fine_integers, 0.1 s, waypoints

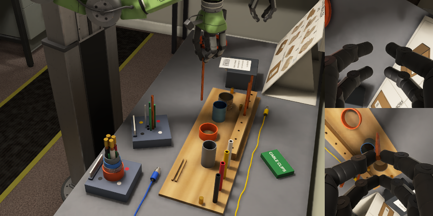R 396 19 1049, 1 1 -100, -93 37 0, 2, tips 18 -9 146, 18 8 147, -18 5 146, -18 -5 145. L 354 575 957, 0 -1 -100, 82 58 0, 15, tips 18 16 147, 18 -15 147, -18 -15 147, -18 15 147. Base. Camera 841 -904 1626, -44 66 -61, 83 55 0
39613,1888,104867,-17643,25883,52,188,1819,-943,14613,1842,845,14676,-1842,529,14587,-1842,-502,14548,35394,57489,95726,14443,27832,-132,1496,1842,1553,14661,1842,-1543,14678,-1842,-1544,14678,-1842,1542,14678,0,0,0

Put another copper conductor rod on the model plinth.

34822,-4337,103738,-18519,25394,51,0,1820,654,13848,1842,-1507,13479,-1842,-1586,13422,-1842,1522,13390,35445,57512,95741,14468,27784,-125,1521,1842,1619,14591,1842,-1574,14688,-1842,-1574,14688,-1842,1573,14688,42,8,-6
